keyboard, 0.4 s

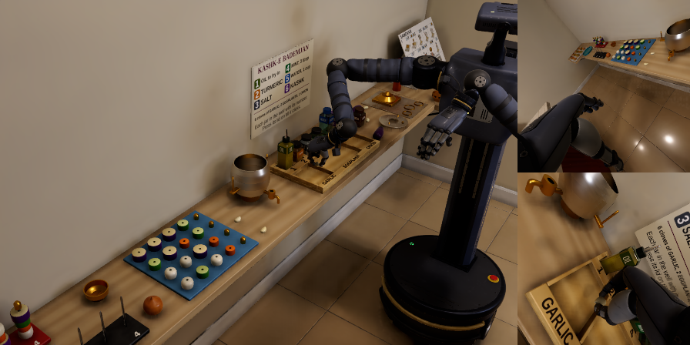R 240 1123 1855, 8 96 28, -96 0 29, 5, tips 15 32 124, 16 59 126, 7 44 66, -10 42 58, -22 41 53. L 540 825 1458, 0 100 0, 86 0 51, 96, tips 15 12 123, 21 -106 124, 4 -106 125, -13 -107 122, -28 -104 102. Base. Camera 1192, 1 53 85, 100 -1 0

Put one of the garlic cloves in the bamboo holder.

R> d18 f35 s2 x5
